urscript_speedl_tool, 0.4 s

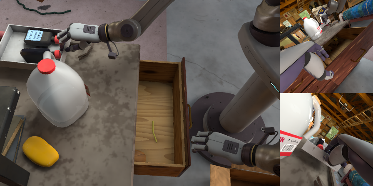R -229 737 597, -61 79 2, -79 -61 2, 1, tips 17 49 135, 24 68 137, 6 65 137, -11 28 71. L 265 792 252, -16 97 17, 91 21 -36, 51, tips 17 -18 137, 26 -87 138, 6 -83 138, -15 -84 134. Camera 1054, 5 87 49, 100 -6 0

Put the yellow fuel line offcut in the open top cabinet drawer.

speedl(in_tool([0.048, -0.025, 0.094, 0.04, 0.00, 0.00]), a=5) # right
rq_move(255) # right
set_thumb([0.000, 0.000, 0.000]) # right
set_index([0.000, 0.000, 0.000]) # right
set_middle([0.000, 0.000, 0.000]) # right
set_ring([0.000, 0.000, 0.000]) # right
speedl(in_tool([0.100, 0.064, 0.178, 0.45, 0.03, 0.20]), a=5) # left
rq_move(166) # left
set_thumb([0.000, -0.012, 0.000]) # left
set_index([-0.004, 0.017, 0.000]) # left
set_middle([0.000, 0.016, 0.000]) # left
set_ring([0.001, 0.015, 0.000]) # left
